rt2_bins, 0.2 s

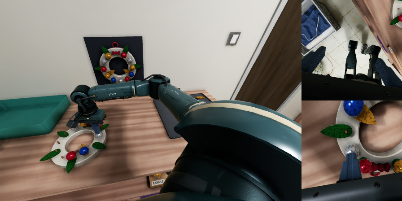R 516 -171 72, 0 0 -100, 79 61 0, 0. L 363 206 345, 0 0 -100, 0 -100 0, 110. Base. Head -50 35. Camera 87 -68 503, 52 -63 -58, -77 -64 0

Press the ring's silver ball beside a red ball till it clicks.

0 128 127 132 128 128 128 255 128 128 128 128 128 128 0 128 128 128 128 128
